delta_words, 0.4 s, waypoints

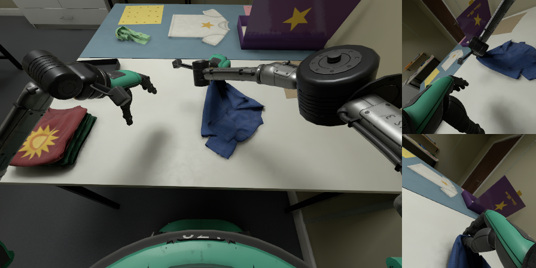R 63 461 588, 18 91 38, 39 -42 82, 0, tips 15 38 125, 21 51 126, 2 48 126, -13 47 122, -28 49 109. L -168 362 328, 4 100 8, -41 9 -91, 96, tips 15 12 123, 21 -106 124, 4 -106 126, -13 -107 121, -28 -103 103. Base. Head 0 51. Camera 1296, 0 84 54, 100 0 0

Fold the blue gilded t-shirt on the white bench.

R open 31t500484499i499518500m502525501r500522500l500519500 L close 33t500476502i500522502m500518500r500521500l501518507 B500500500 E500500
